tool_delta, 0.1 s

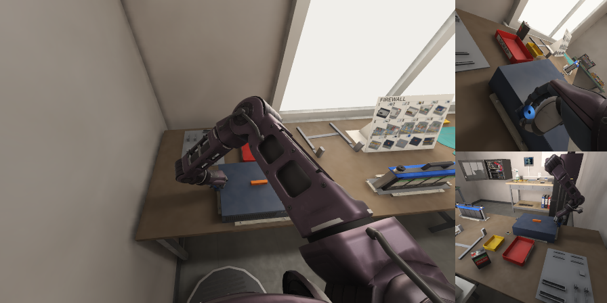R -44 569 328, 0 100 0, 91 0 42, 22, tips 12 21 104, 21 56 105, 5 56 105, -8 35 47, -18 35 43. Base. Head -12 48. Camera 672, 0 74 67, 100 0 0

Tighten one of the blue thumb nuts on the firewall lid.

R500500501500500446506t500497500i500503500m500503500r500500500l500500500 B500500500
